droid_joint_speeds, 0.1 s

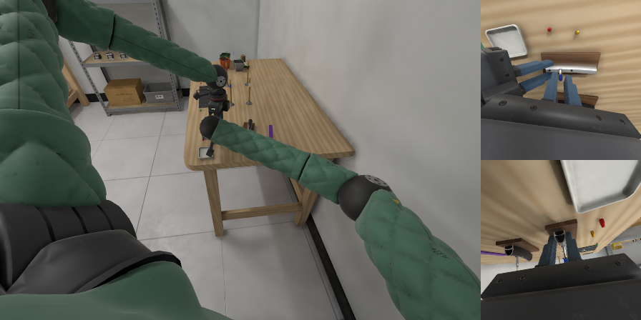R joints 67 -18 -89 74 27 -71 66, 685 541 29, 59 36 -72, -53 85 -1, 19. L joints -48 120 22 103 104 -58 -45, 712 557 78, 0 0 -100, 95 32 0, 14. Torso joints 637. Camera 130 55 600, 59 40 -70, 56 -83 0

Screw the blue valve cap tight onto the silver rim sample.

[0.00, 0.00, 0.00, 0.00, 0.00, 0.00, 0.00, 1.00, 0.08, 0.13, -0.18, -0.01, 0.15, 0.11, 2.00, 0.88, 0.000]
